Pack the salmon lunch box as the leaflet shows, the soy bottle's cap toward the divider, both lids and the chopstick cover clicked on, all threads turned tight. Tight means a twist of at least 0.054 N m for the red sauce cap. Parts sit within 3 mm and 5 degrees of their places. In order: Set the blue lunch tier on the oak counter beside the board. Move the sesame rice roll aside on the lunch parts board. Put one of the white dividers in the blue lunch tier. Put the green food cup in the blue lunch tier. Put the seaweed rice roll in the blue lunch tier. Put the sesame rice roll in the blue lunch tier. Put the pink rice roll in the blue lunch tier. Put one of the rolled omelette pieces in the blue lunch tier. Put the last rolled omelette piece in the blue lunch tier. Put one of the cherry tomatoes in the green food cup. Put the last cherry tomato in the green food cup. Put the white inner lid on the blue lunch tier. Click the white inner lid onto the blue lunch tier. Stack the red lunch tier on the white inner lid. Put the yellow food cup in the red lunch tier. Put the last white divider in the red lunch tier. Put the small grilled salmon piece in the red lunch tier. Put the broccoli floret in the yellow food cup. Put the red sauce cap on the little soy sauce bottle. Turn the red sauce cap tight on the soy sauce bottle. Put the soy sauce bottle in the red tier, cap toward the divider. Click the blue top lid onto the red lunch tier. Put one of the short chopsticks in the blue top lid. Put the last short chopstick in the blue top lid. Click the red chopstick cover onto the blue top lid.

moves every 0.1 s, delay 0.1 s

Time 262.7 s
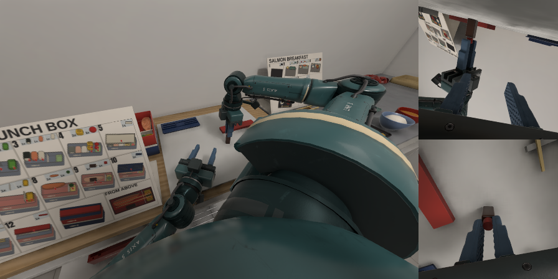C543 R521600365500600500524500403014e588542330 L497591336528500596404500528051e433601228 E447542

R494480493499487500500e498503503
R486478487500474500500e494503507
R479483481501462500500e491502510
R477487479500456500500
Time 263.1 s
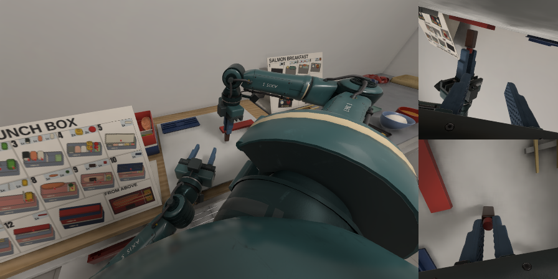C543 R518593362499600500543500410014e587542332 L497591336528500596404500528051e432600228 E447542

R476488478500456500500
R476488477500456500500
R477488477500457501500
R480490476500465501500
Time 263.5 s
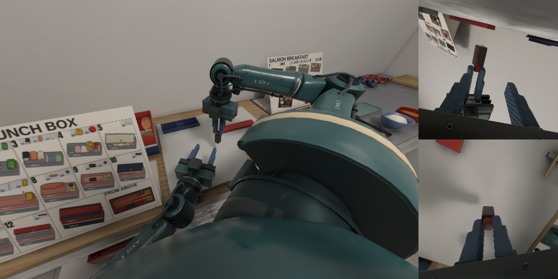C543 R506587351500600500593500463014e579542339 L497591336528500596404500528051e432600228 E447542

R483493475500475500500
R487496475500485500500
R490498477499493500500
R492499478
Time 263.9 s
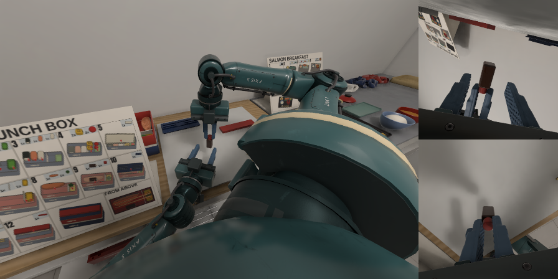C543 R499584340499600500600501496014e574541343 L497591336528500596404500528051e432600228 E447542

R494500479
R496500486500500500500
hold
hold
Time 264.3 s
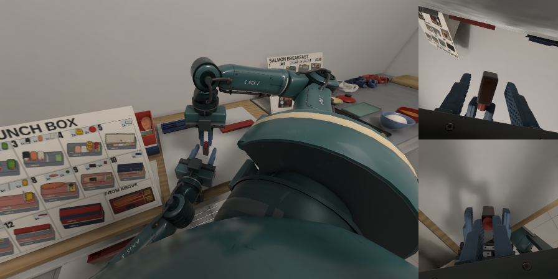C543 R497584333499600500600500497014e571541344 L497591336528500596404500528051e432600228 E447542

hold
hold
L500500500500500500479
hold
